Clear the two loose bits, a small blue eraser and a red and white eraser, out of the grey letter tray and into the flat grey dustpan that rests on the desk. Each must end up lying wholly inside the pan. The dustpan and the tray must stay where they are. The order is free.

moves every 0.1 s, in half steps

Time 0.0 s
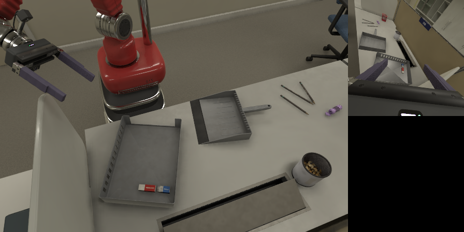C553 R428610365579548462478465409128

R500498500500500500460
R517506494502500504460
R541518484506500508460
R564534472509500513500
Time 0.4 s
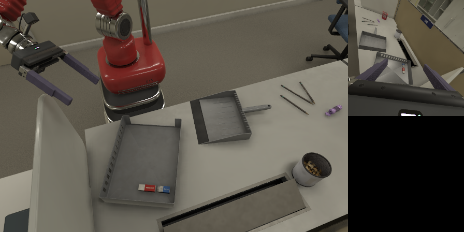C553 R433613363578552464479467408123

R578548463512500519500
R582560454514502522460
R577566449514502522460
R567574446515502521460
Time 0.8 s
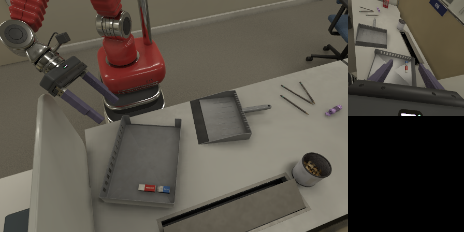C553 R449626353569566470484473405087

R559580443516502523460
R551586441514502524463
R543590438514502522500
R534592438514502522500
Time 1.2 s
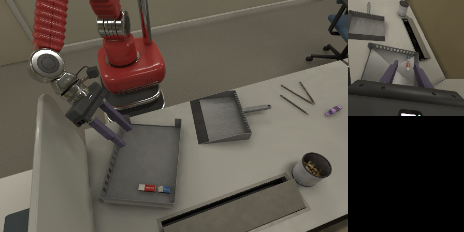C553 R459644341557579478487482402051

R527594439514502522500
R520594438514502522500
R515596436513502520500
R510590441512500519500
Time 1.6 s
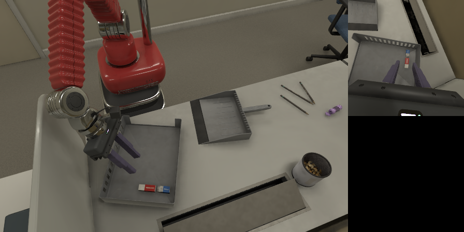C553 R463664328544589486489490401045

R507582447511500517500
R504564460507502514500
R502542472505502509500
R499522485503502505500
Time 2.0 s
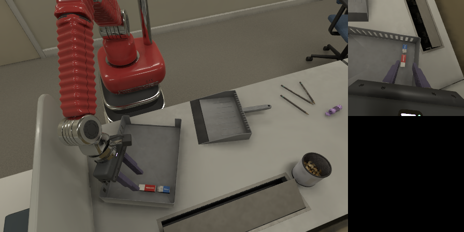C553 R464676321536593492489495401045

R498510492
hold
R500498500
hold
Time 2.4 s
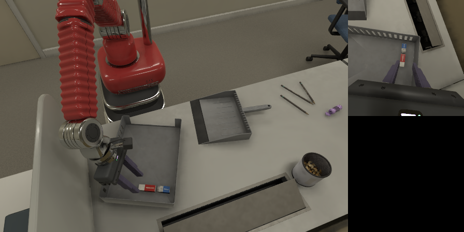C553 R464677320535593492488495401045

hold
hold
hold
R500496500
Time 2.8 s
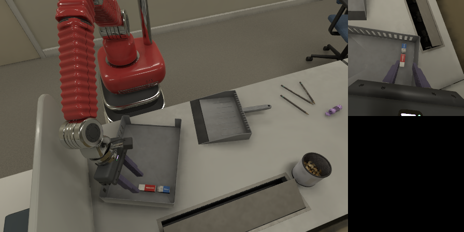C553 R464677320536593492488495401045

R500494500
hold
hold
hold
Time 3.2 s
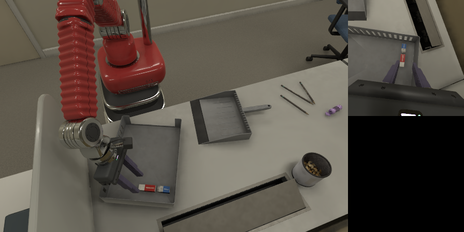C553 R464676320536593491488495401045

R505526509500498500500
R513554516500496500500
R520572517500496500500
R521570510498496501500
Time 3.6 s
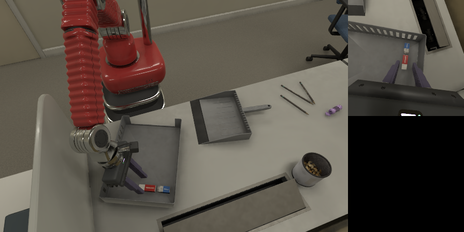C553 R467687322536593492491495401045

R516556505
R513536503
R507516501
R504506500
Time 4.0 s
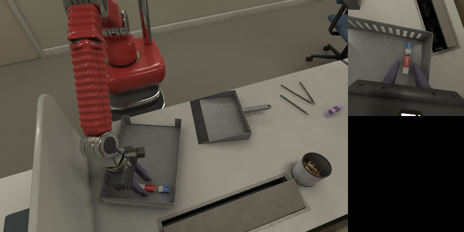C553 R469695323535593492492495400045

hold
hold
R498498501
hold
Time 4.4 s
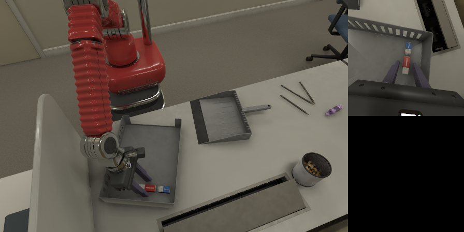C553 R469695323535593492492495400045

R498498501500500500460
R500498500500500500460
R500498500500500500460
hold
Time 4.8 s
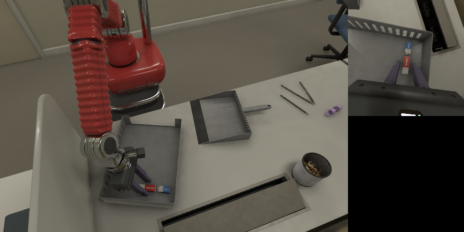C553 R469695323535593492492495400035

R501496502500500500460
hold
hold
R498498501
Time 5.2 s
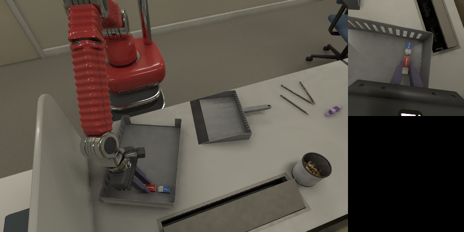C553 R469695323535593492492495400021

hold
hold
hold
R505468506
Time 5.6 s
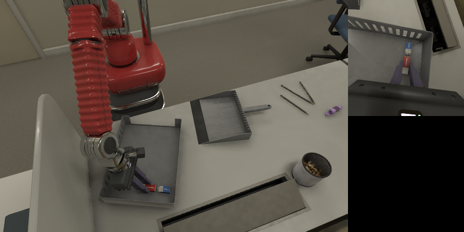C553 R469695323535593492492495400021

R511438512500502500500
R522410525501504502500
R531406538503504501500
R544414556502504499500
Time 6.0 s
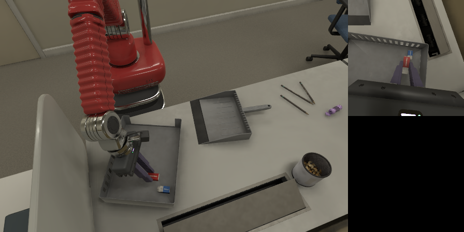C553 R474678329535593491489495401021

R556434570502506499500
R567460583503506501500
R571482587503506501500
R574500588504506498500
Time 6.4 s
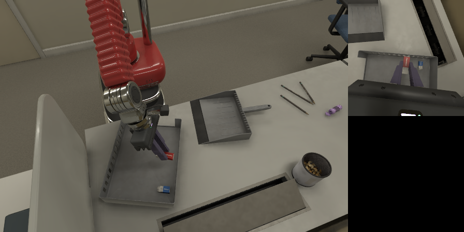C553 R488671345534594491484496401021

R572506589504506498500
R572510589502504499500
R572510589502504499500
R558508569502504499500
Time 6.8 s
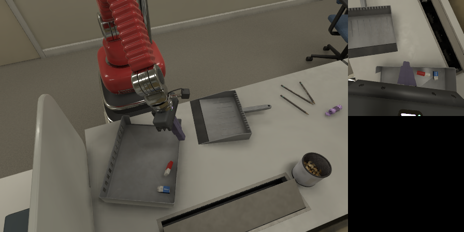C553 R503673363534594491481497402000

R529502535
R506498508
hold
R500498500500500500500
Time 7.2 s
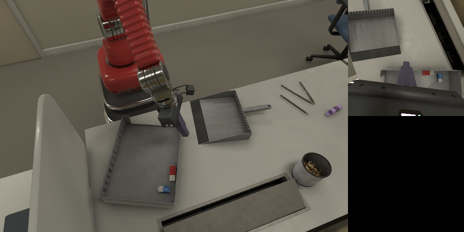C553 R504674366534594491480497402000

hold
R499498498500500500540
R484498477500496500540
R467502452500494500540
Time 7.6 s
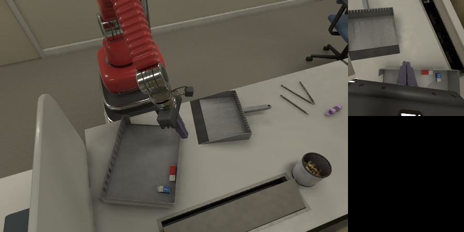C553 R503674363534594491482497402005

R449506425503490501540
R439512415503488501540
R437516411503488501540
R445518418503490501540
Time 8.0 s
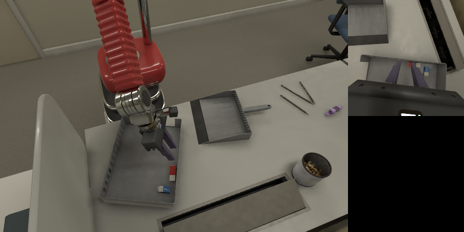C553 R491677345534594496490500401041

R458516436503492501538
R474514457500494500500
R489510479
hold
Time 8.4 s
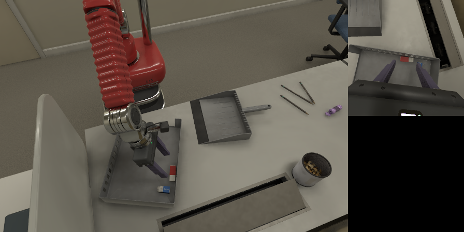C553 R486680338534594498493500400075

R500500500
hold
R500498500
R500498500
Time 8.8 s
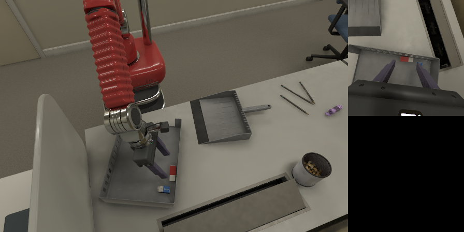C553 R486680337534594498493500400075

R500500500
R504518500500498500500
R511538499500494500500
R517554498500494500500
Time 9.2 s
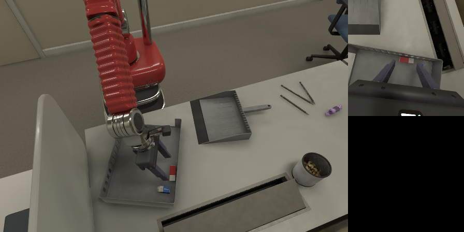C553 R488686337534594499496500400075

R519556497500494500500
R515548499
R512534501
R507516501
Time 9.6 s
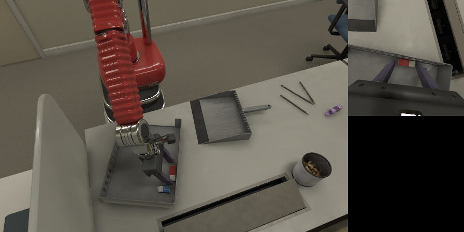C553 R491695337534594500498500400075

R504506500
hold
hold
hold
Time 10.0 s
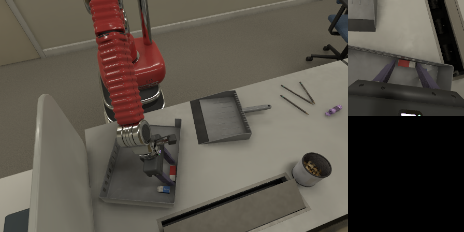C553 R491696337534594499498500400075

R500498500500500500460
R500498500500500500460
R498498501500500500460
hold
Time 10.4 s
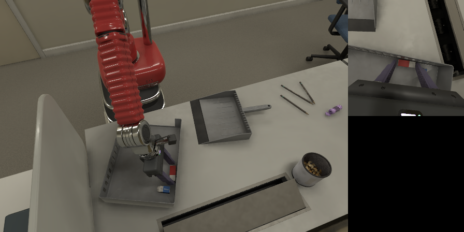C553 R491696337534594499498500400065

R501498502500500500460
R501498502500500500490
R500498500500500500490
R500498500500500500490
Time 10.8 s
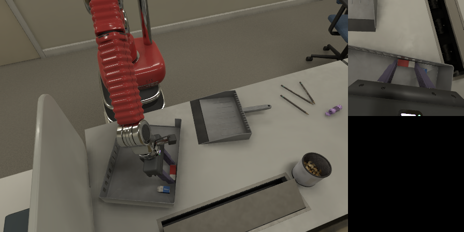C553 R491696337534594499498500400061

hold
hold
hold
hold
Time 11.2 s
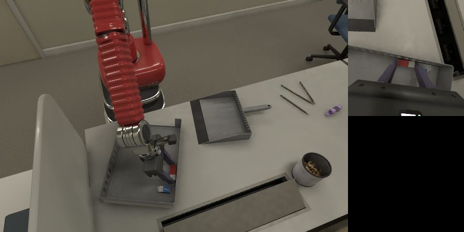C553 R491696337534594499498500400061

hold
hold
hold
R496466502
